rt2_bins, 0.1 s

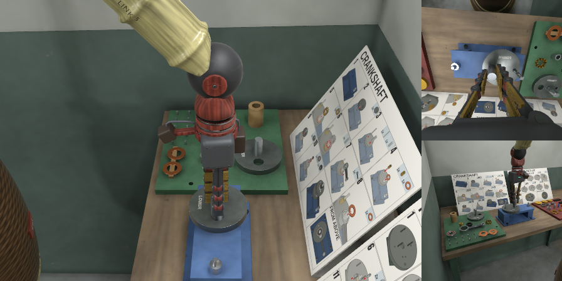R 575 -181 133, -2 0 -100, 24 97 0, 22. Camera 418 -713 743, 21 74 -64, 95 -31 -4

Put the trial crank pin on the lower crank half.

0 128 128 126 128 128 128 232
